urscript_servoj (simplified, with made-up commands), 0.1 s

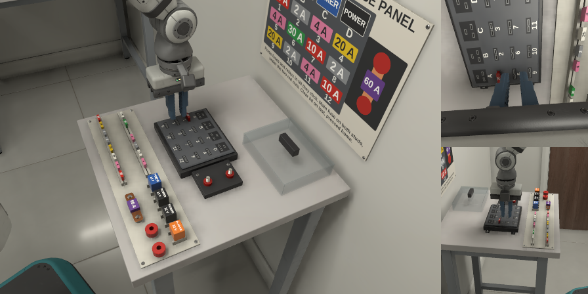R joints 12 34 109 0 36 97, 558 -101 60, 0 0 -100, -95 32 0, 15. Torso joints 485. Camera 153 -598 626, 51 46 -73, 70 -71 5
servoj([0.2014, 0.6008, 1.9085, 0.0044, 0.6289, 1.6966])
rq_move(219)
set_torso([0.485])

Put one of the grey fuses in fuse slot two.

servoj([0.2144, 0.5101, 2.0902, 0.0051, 0.5400, 1.6834])
